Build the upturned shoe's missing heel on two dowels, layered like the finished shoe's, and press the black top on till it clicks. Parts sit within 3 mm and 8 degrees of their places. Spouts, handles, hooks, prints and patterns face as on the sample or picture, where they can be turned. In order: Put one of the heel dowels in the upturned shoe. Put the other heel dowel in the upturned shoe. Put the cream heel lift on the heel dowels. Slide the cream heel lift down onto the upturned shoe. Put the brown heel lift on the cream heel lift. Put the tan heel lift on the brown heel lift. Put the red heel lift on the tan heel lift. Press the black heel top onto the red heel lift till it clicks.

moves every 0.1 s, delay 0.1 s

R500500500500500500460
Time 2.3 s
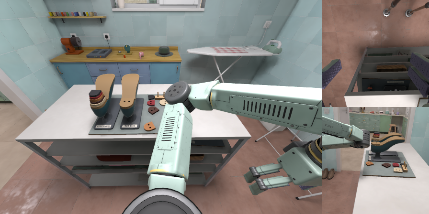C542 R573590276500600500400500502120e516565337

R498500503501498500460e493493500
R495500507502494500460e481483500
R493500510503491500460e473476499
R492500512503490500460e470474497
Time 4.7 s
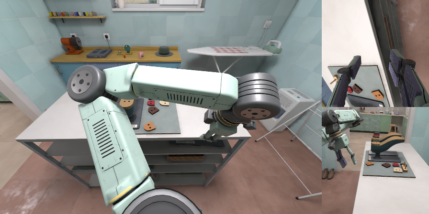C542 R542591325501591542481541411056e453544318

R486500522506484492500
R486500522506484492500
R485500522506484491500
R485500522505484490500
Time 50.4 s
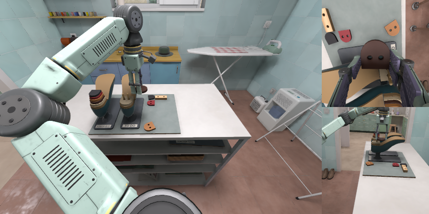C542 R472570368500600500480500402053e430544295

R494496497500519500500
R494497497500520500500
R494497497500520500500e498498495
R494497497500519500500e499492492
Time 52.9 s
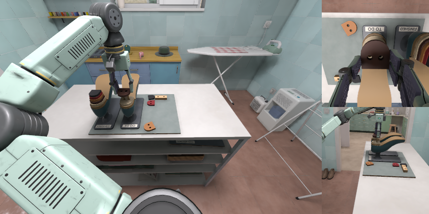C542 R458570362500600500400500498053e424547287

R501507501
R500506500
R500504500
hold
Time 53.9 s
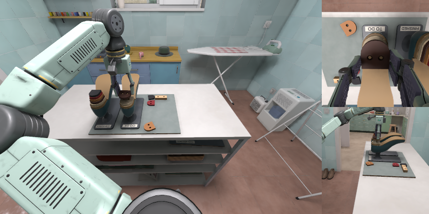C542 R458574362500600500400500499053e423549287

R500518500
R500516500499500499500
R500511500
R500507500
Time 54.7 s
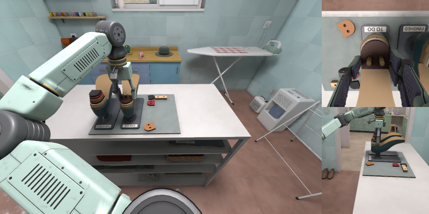C542 R458580363500600500400500499053e422552287

R500500500500500500510
hold
hold
hold
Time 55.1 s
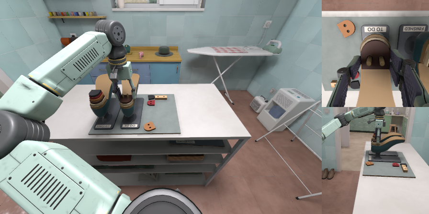C542 R458579362500600500400500499063e422552287

R500498500
R500492500
R501485499500499500500
R503480493500493500500
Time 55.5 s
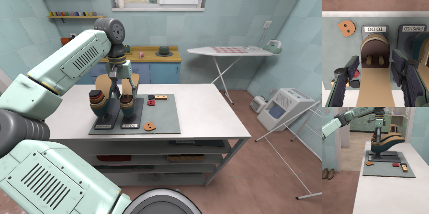C542 R458576362500600500400500499063e422550287

R504478488500487500497
R505483484500483500500
R505492483500481500500
R507500486500480500500e499489485
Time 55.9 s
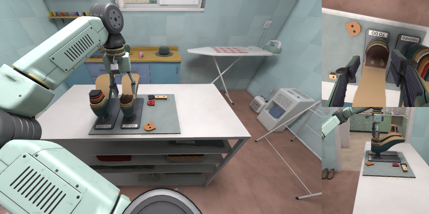C542 R460570356500600500403500476060e423545282

R508503489500480500500
R510506492500481500500
R511509493499481500500
R511511496499481500500
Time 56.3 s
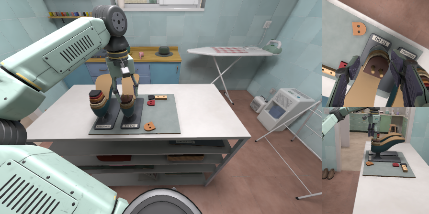C542 R464572352500600500414500448060e423542278

R511512497500481500500
R513514498500480499500e497507502
R513514498500480499500e497511506
R513516500500481500500
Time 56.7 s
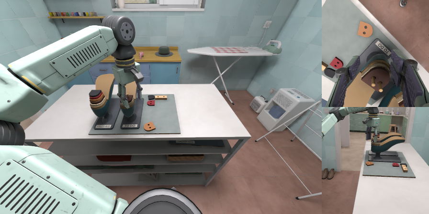C542 R470578351500600500433500426060e422543279

R512516500500481500500
R512515499500481500500
R511516499500481500500
R511517499500480500500e497508505
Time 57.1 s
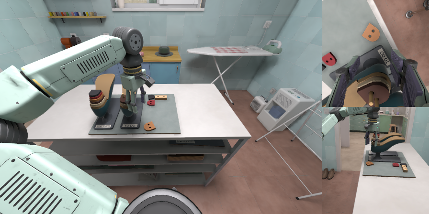C542 R475585351500600500457499410060e423541279

R510516499501481500500e496512507
R510517499501481500500
R509518499500480500500
R508517499500480499500e497511506
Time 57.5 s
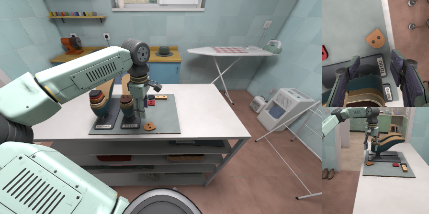C542 R479592350499600500485500401060e423544281

R508517499500481499500e496516508
R507519498500481500500
R507519498500480500500
R506518498500481500500e499504502
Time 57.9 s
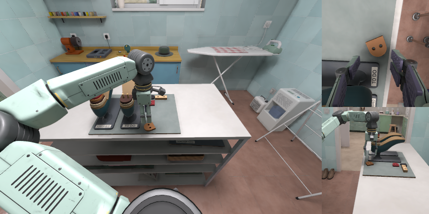C542 R482600350500600500514500401060e422548283

R505518498500482500500e496515506
R505516498500484500500e496514505
R504513498500487500500
R503509499500491500500
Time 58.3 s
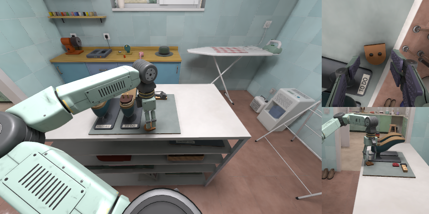C542 R484607349500600500537500407060e421552285

R502505499500494500500
hold
hold
hold
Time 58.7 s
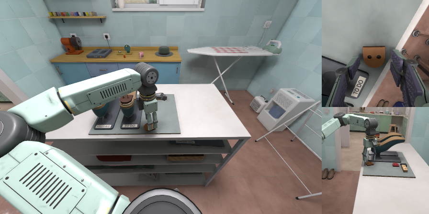C542 R485608349500600500542500409060e421552285

R500504501
R500509502500499500500
R500514502500498500500
R500516501
R500513500
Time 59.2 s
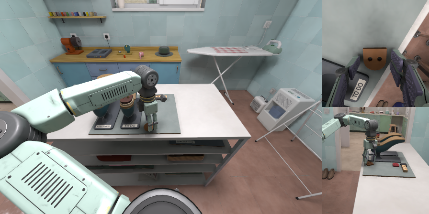C542 R485613349500600500544500410060e421554286

R500509500
R500504500
hold
hold
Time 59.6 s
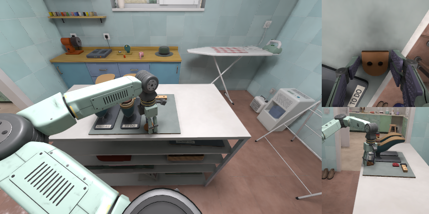C542 R485616349500600500544500410060e420555286

R500500500501500500480
hold
hold
hold
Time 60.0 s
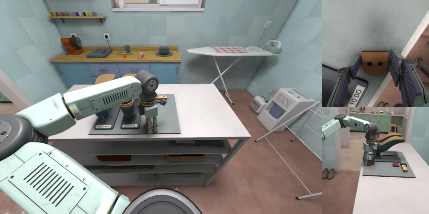C542 R485616349500600500544501410049e420555286

hold
hold
hold
hold
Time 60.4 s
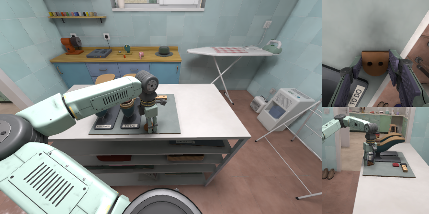C542 R485616349500600500544501410049e420555286

hold
hold
R500493500
R499484500499498500500
R496472500500492500500
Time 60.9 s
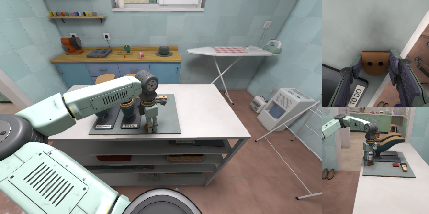C542 R485614349500600500544500410049e421553285

R493464501500486500500
R491461501500483500500e503485492
R490462500500482500500e501495496
R490463500500481500500e501493495
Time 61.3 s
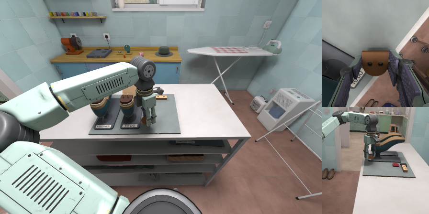C542 R482599350500600500561500421049e421548282

R489463501499480500500
R489464501499480500500
R489466502500481500500
R488468503500481500500e504493499
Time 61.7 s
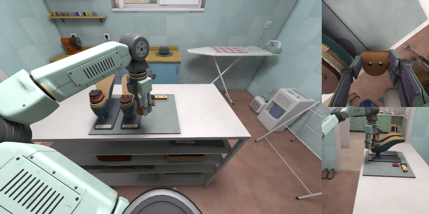C542 R477583350500600500582499442049e424540279

R486469505500480500500e503497503
R484475508500481501500e503497504
R482479510500481501500e502500507
R479487514500481500500e502502507
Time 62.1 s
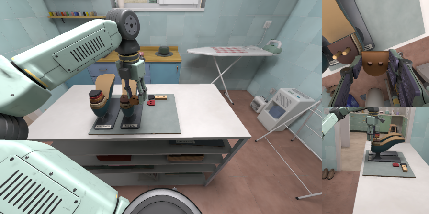C542 R470571352500600500595500468049e425540281

R476493518500482500500e503499505
R477499518500484501500
R480501515501487501500
R486504511501491501500
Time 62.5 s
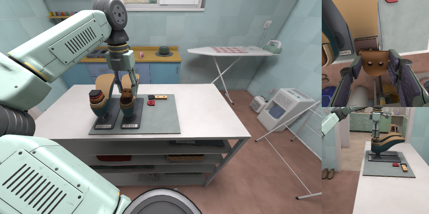C542 R461568359500600499600500493049e426539283

R492505506500495500500
R497503503500498500500
R500501501
hold
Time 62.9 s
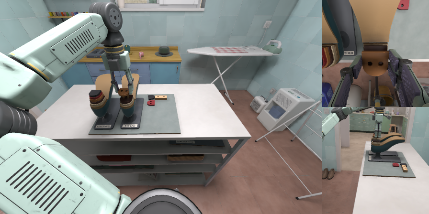C542 R458569362500600500600500500049e426540283

hold
R500503500
R501506500
R501507500
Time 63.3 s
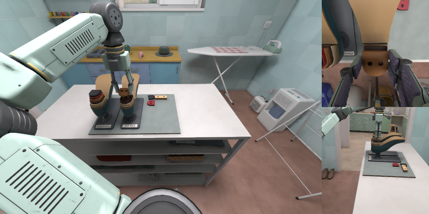C542 R458570362500600500600500500049e426540283

R500506500
R500504500
hold
hold
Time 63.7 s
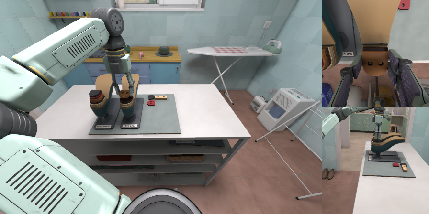C542 R458572362500600500600500500049e425541283

R500501500
R500502500
R500507500
R500513500
R500515500
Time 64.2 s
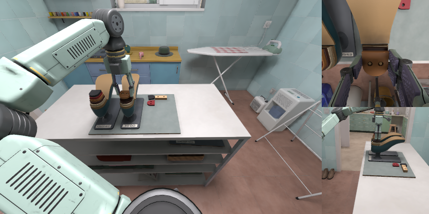C542 R458574362500600500600500500049e424542283

R500513500499500499500
R500508500
hold
hold
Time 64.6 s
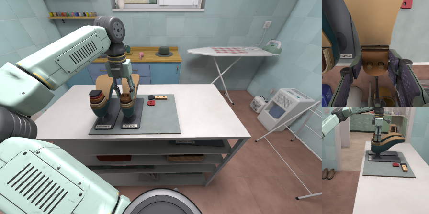C542 R458577362500600500600500500049e424543283

R500504500
R500501500500500500510
hold
hold
hold
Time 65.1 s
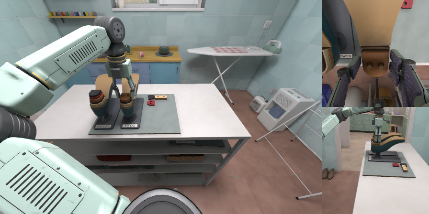C542 R458577362500600500600500500059e424543282

R500498500
R500492501
R500484505
R501477519
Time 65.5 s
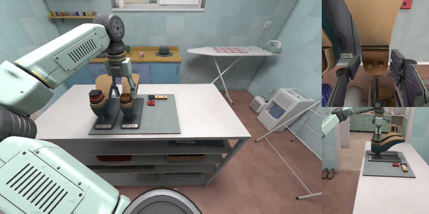C542 R458573363500600500600500500059e425541283

R505475532
R520483535
R538494532
R549505524
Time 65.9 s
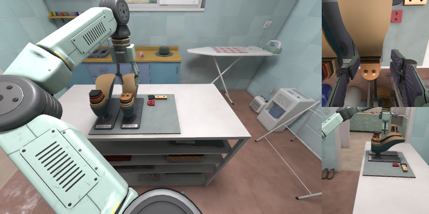C542 R466566376500600500600500500059e436538298

R552512519
R547523517501499500500
R539532518
R524542520
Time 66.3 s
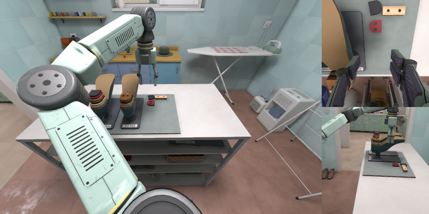C542 R486575384500600500600500501059e444540309

R509550521
R496553520
R488550518500499500500
R486542515
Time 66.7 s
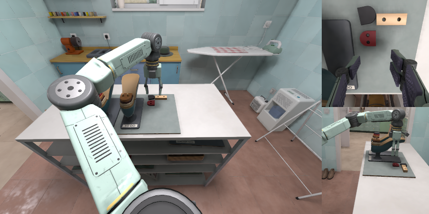C542 R487596393500600500600500501059e444550315

R486536513
R490524508
R494514505
R497506502
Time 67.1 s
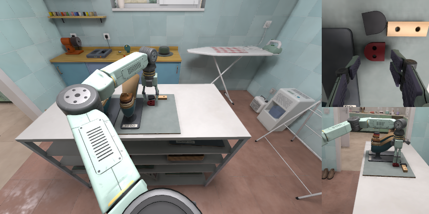C542 R482608397500600500600500501059e443556316

hold
hold
hold
R500504501
R500508501
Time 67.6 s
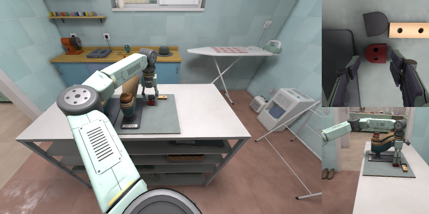C542 R482609397500600500600500501059e442557316

R500514501500501499500
R500516501
R500514500
R500509500
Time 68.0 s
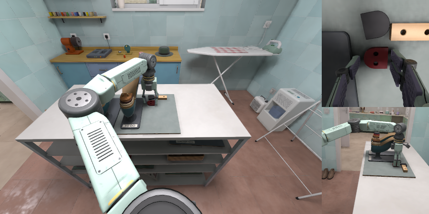C542 R482615397500600500600500501059e442559316

hold
hold
R500500500500500500480
hold
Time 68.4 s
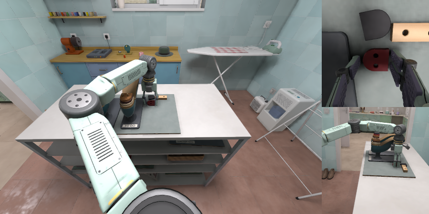C542 R482616397500600500600500501058e441560316

hold
hold
hold
hold
